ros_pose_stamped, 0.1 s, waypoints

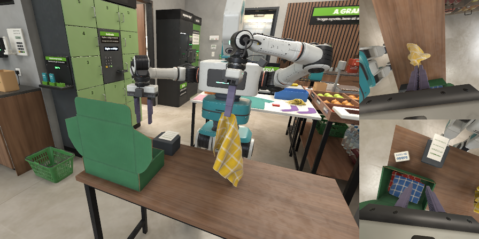R 492 -286 222, 0 0 -100, -19 98 0, 45. L 473 86 315, 6 -5 -100, 100 2 6, 3. Base. Camera 1186 205 558, -85 -38 -36, -42 91 2
right_pose: {position: {x: 0.4917, y: -0.2860, z: 0.2223}, orientation: {x: 0.096, y: -0.995, z: -0.001, w: 0.002}}
right_gripper: {position: 0.0449}
left_pose: {position: {x: 0.4730, y: 0.0863, z: 0.3152}, orientation: {x: 0.698, y: 0.715, z: 0.003, w: 0.039}}
left_gripper: {position: 0.0030}
base: {forward: 0.0000, left: 0.0000, turn_left: 0.000}

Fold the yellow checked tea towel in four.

right_pose: {position: {x: 0.4914, y: -0.2863, z: 0.2217}, orientation: {x: 0.091, y: -0.996, z: -0.002, w: -0.001}}
left_pose: {position: {x: 0.4726, y: 0.1062, z: 0.3010}, orientation: {x: 0.699, y: 0.713, z: 0.036, w: 0.036}}
left_gripper: {position: 0.0060}
base: {forward: 0.0001, left: 0.0000, turn_left: 0.000}
